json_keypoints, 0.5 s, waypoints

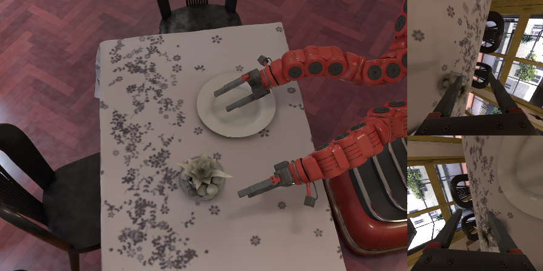R 759 -108 180, 88 1 -47, -46 27 -85, 62. L 768 217 201, 88 -1 -47, 46 28 85, 62. Camera 959 744 1435, -8 -51 -86, -98 20 -3
{"right": {"points": [653.1, -109.3, 236.5, 777.7, -118.9, 214.7, 740.3, -96.4, 145.3]}, "left": {"points": [661.9, 218.0, 257.2, 786.4, 227.9, 235.2, 749.0, 205.2, 165.9]}}

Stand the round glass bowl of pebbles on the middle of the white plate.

{"right": {"points": [671.3, -82.8, 198.3, 794.7, -55.0, 207.1, 773.1, -55.4, 127.9]}, "left": {"points": [670.6, 238.0, 197.1, 794.1, 210.3, 205.4, 772.2, 210.4, 126.4]}}
